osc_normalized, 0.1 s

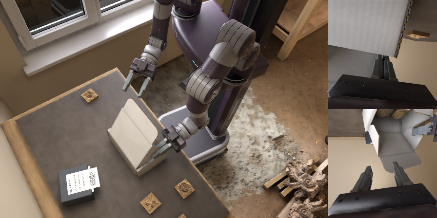R 425 75 242, 74 59 -31, -63 77 -3, 55. L 439 298 122, 96 18 -21, -19 98 -2, 6. Base. Camera 627 662 1115, -27 -45 -85, -90 44 4

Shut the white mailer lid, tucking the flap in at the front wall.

[0.039, -0.001, 0.080, -0.043, -0.010, 0.118, -0.17, 0.000, 0.000, 0.000, 0.000, 0.000, 0.000, 0.87, 0.000, 0.000, 0.000]
